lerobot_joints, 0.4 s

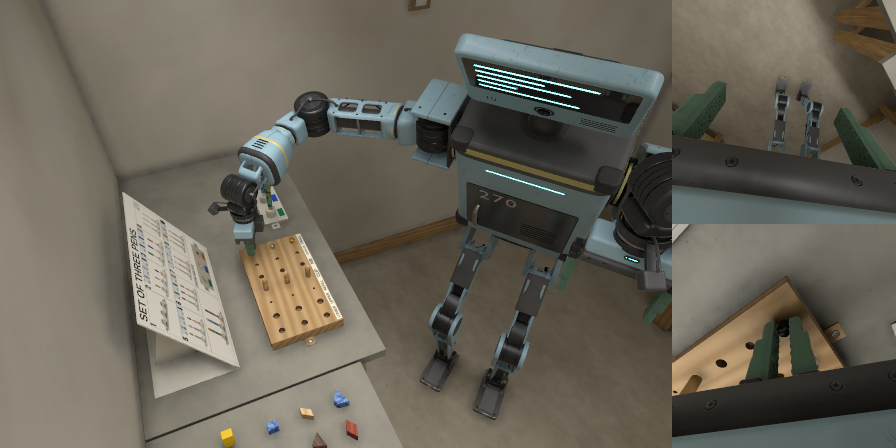R joints 101 83 -88 83 -90 77 -121, 432 -604 50, 0 0 -100, -85 -53 0, 12. L joints 142 34 -79 86 -68 115 -120, 484 193 412, 0 0 -100, 0 -100 0, 110. Torso joints 412. Base. Camera 1069 91 988, -61 -40 -68, -53 85 -2
{"right_j1.pos": 101.4, "right_j2.pos": 82.7, "right_j3.pos": -88.1, "right_j4.pos": 83.5, "right_j5.pos": -90.4, "right_j6.pos": 77.1, "right_j7.pos": -121.4, "right_grip.pos": 11, "left_j1.pos": 142.4, "left_j2.pos": 34.1, "left_j3.pos": -79.4, "left_j4.pos": 86.5, "left_j5.pos": -67.7, "left_j6.pos": 115.4, "left_j7.pos": -120.4, "left_grip.pos": 100, "t1.pos": 411.8, "forward.pos": 0.0, "left.pos": 0.0, "turn_left.pos": 0.0}

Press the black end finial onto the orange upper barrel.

{"right_j1.pos": 103.7, "right_j2.pos": 88.0, "right_j3.pos": -85.0, "right_j4.pos": 86.3, "right_j5.pos": -90.0, "right_j6.pos": 82.4, "right_j7.pos": -124.0, "right_grip.pos": 0, "left_j1.pos": 142.4, "left_j2.pos": 34.1, "left_j3.pos": -79.4, "left_j4.pos": 86.5, "left_j5.pos": -67.7, "left_j6.pos": 115.4, "left_j7.pos": -120.4, "left_grip.pos": 100, "t1.pos": 411.8, "forward.pos": -0.1, "left.pos": -0.2, "turn_left.pos": 0.0}
